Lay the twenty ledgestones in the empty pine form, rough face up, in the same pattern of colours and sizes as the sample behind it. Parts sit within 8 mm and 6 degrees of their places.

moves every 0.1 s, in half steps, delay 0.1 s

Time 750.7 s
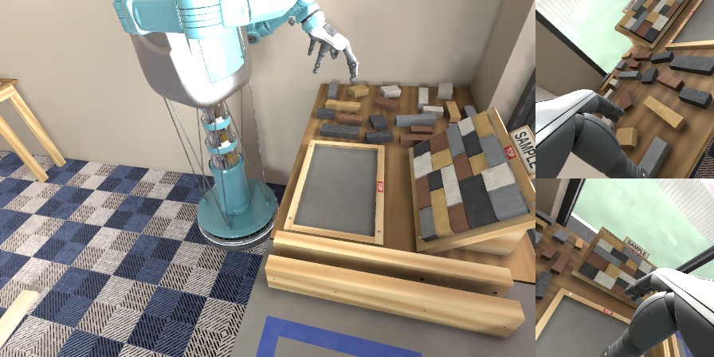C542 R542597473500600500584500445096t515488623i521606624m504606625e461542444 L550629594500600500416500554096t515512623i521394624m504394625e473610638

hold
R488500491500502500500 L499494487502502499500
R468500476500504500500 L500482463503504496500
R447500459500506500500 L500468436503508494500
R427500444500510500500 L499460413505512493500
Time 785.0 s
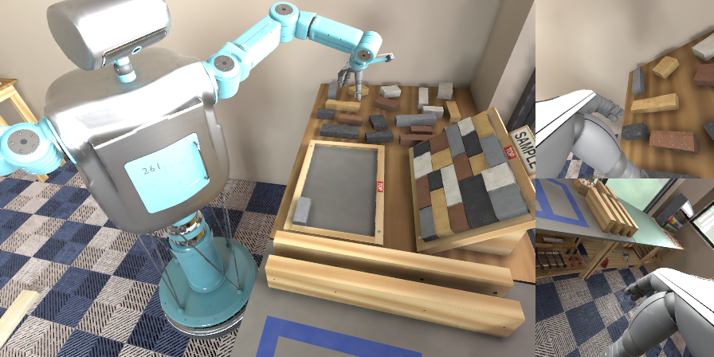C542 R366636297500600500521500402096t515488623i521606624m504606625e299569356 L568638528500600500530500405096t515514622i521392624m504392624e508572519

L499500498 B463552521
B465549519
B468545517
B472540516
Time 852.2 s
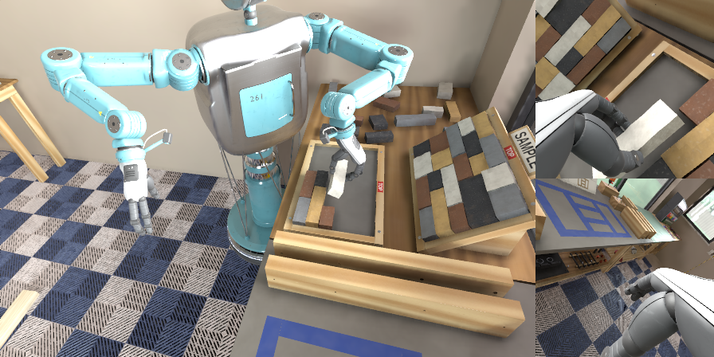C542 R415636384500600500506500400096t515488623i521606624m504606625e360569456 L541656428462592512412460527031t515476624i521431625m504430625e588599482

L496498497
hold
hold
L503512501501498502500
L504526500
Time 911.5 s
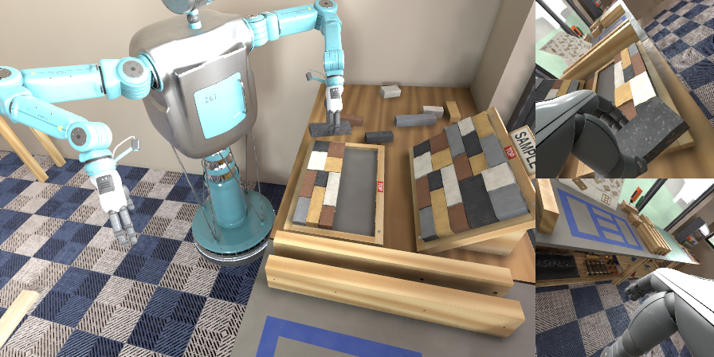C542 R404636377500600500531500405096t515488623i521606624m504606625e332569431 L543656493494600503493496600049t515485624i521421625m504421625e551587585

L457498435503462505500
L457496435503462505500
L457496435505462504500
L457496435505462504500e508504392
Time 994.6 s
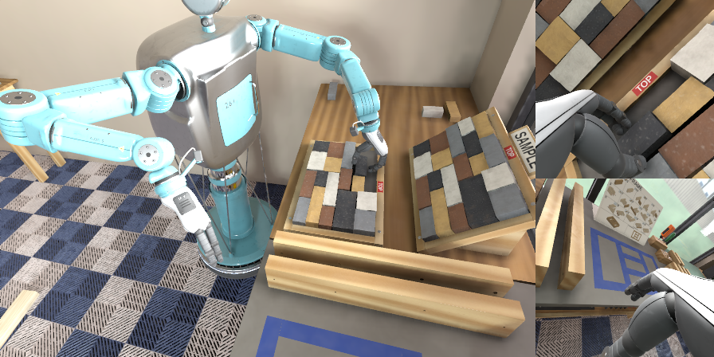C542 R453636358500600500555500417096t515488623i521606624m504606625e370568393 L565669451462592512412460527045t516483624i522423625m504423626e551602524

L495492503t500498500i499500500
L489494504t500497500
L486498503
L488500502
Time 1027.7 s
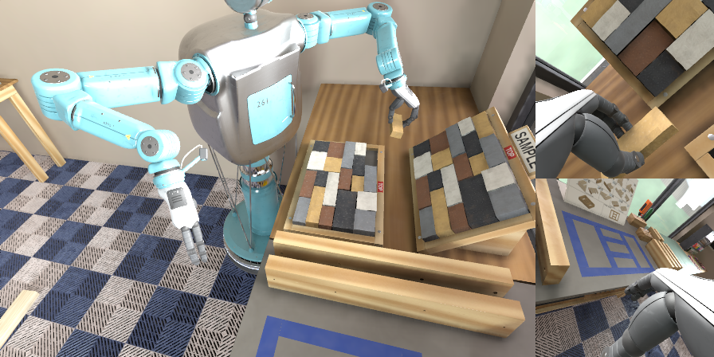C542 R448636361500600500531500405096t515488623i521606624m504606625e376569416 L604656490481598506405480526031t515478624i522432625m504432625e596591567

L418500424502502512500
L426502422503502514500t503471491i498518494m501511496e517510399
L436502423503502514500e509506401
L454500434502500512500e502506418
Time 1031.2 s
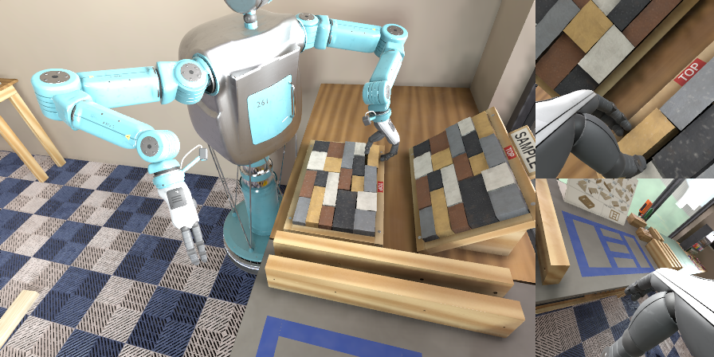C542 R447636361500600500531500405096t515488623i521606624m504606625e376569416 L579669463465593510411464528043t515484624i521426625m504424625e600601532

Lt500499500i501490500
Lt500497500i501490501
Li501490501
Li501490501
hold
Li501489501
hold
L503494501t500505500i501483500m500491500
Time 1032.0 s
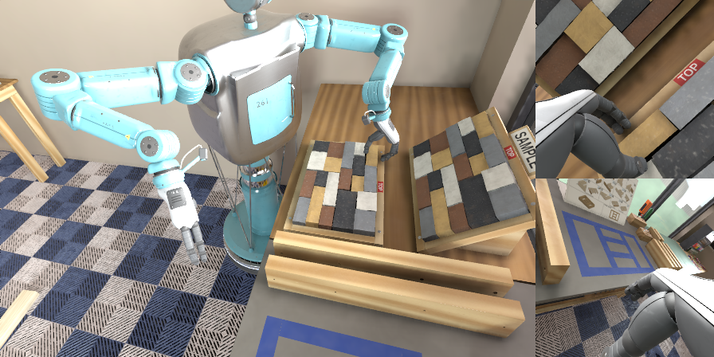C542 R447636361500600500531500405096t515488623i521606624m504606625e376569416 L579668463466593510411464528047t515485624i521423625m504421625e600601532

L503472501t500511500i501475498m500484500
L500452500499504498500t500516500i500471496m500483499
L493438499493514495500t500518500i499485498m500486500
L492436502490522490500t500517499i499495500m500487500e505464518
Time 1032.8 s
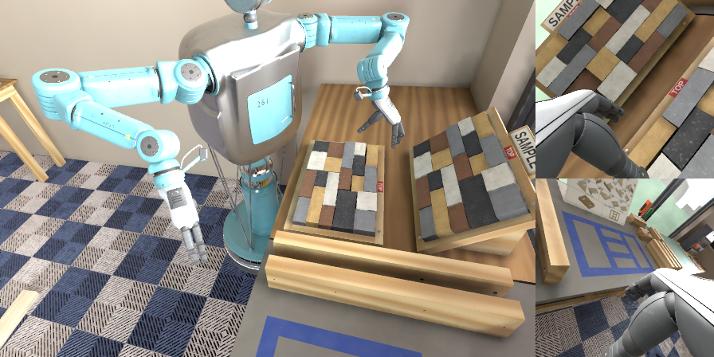C542 R448636361500600500531500405096t515488623i521606624m504606625e376569416 L577649463476597508416475547096t515512623i521393624m504394625e602591537

L490408503489530485500
L490410503490530487500
L489416501492530486500e499460519
L489430501492530486500e497462520
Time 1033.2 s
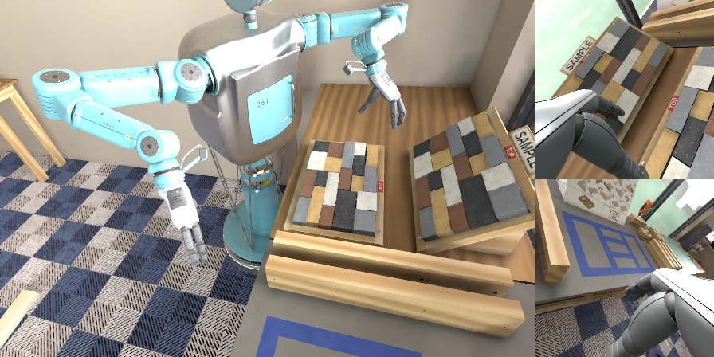C542 R448636361500600500531500405096t515488623i521606624m504606625e376569416 L576630464487599504426488566096t515512623i521394624m504394625e602584542

L490446503495530487500e497472520
L492464502496526489500e498484517
L494480501497520490500e499494510
L498492501499512494500e499498507
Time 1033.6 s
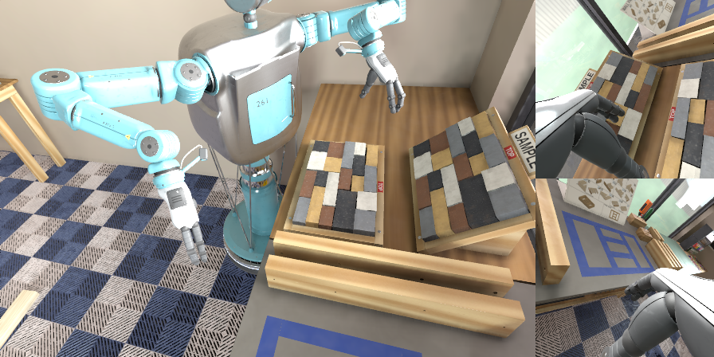C542 R447636361500600500531500405096t515488623i521606624m504606625e376568416 L574619464497600501440497580096t515512623i521394624m504394625e601578545

L498498501e501504502
Le501500502
hold
hold
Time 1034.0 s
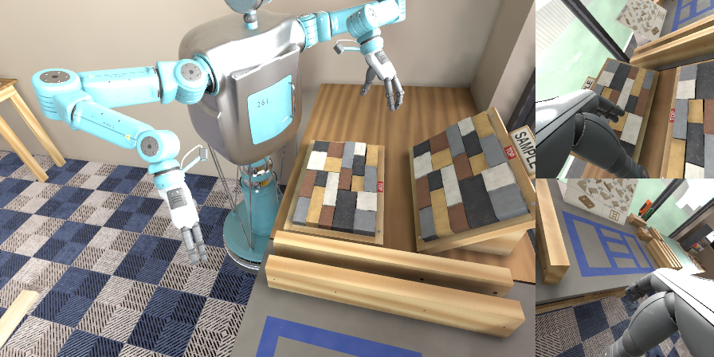C542 R448636361500600500531500405096t515488623i521606624m504606625e376568416 L574617464500600501446500584096t515512623i521394624m504394625e601578546

hold
hold
L502502499
hold
hold
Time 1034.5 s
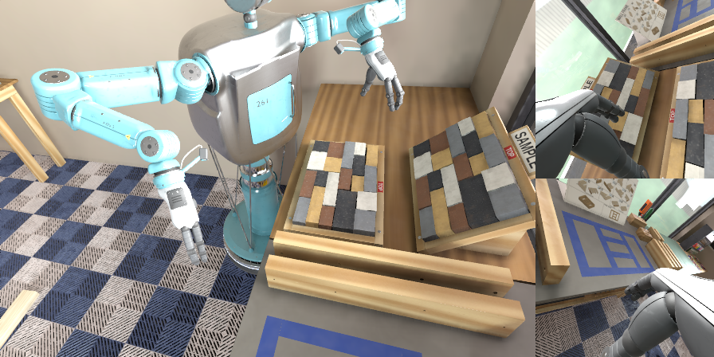C542 R448636361500600500531500405096t515488623i521606624m504606625e376568416 L574617464500600501446500584096t515512623i521394624m504394625e601577546

hold
hold
hold
hold
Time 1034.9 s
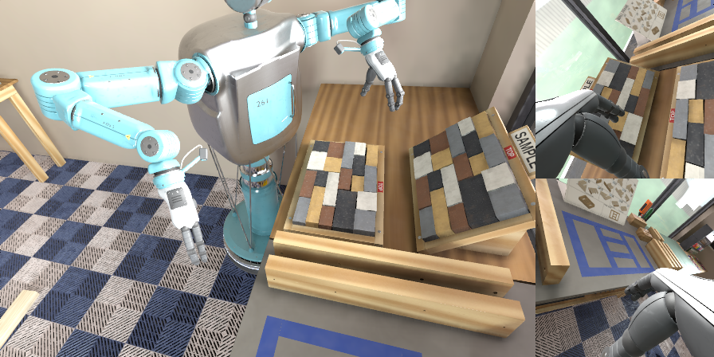C542 R448636361500600500531500405096t515488623i521606624m504606625e376568416 L574617464500600501446500584096t515512623i521394624m504394625e601578546

hold
hold
hold
hold
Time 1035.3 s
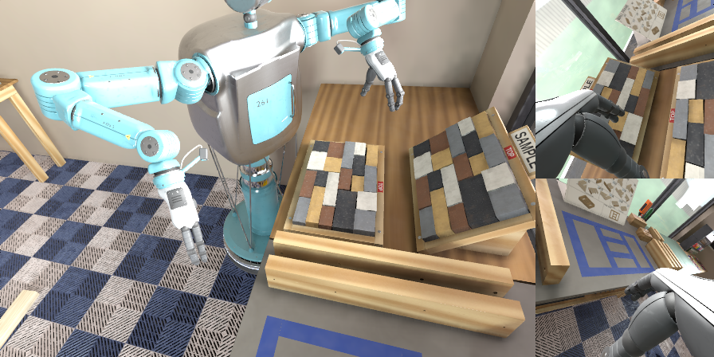C542 R448636361500600500531500405096t515488623i521606624m504606625e376568416 L574617464500600501446500584096t515512623i521394624m504394625e601578546

done
